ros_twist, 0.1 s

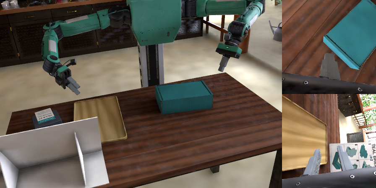R 631 -518 167, 71 56 -43, 42 15 90, 37. L 669 197 184, 28 -47 -84, -86 -51 0, 0. Base. Camera 1827 -384 749, -87 13 -48, 18 98 -7

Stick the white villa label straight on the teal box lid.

right_twist: {linear: {x: 0.068, y: -0.301, z: 0.066}, angular: {x: 0.11, y: -0.48, z: 0.09}}
right_gripper: {position: 0.032}
left_twist: {linear: {x: 0.003, y: 0.003, z: -0.002}, angular: {x: 0.00, y: 0.00, z: 0.00}}
left_gripper: {position: 0.000}
cmd_vel: {linear: {x: 0.000, y: 0.000}, angular: {z: 0.00}}
